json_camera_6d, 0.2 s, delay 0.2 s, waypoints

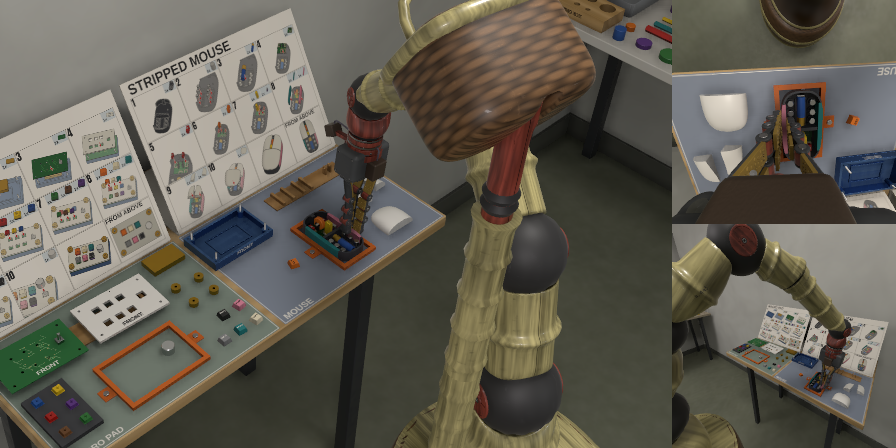R 27 -3 1936, -13 78 61, -70 36 -61, 7. Base. Camera 1327, 6 -74 -67
{"arm": {"position": [0.027, -0.003, 1.936], "rotation": [0.701, 0.504, -0.505, -0.702, 0.363, -0.612], "gripper": 0.007}, "base": [0.000, 0.000, 0.000]}

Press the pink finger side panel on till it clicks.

{"arm": {"position": [0.027, -0.004, 1.937], "rotation": [0.699, 0.507, -0.504, -0.704, 0.365, -0.610], "gripper": 0.012}, "base": [0.000, 0.000, 0.000]}
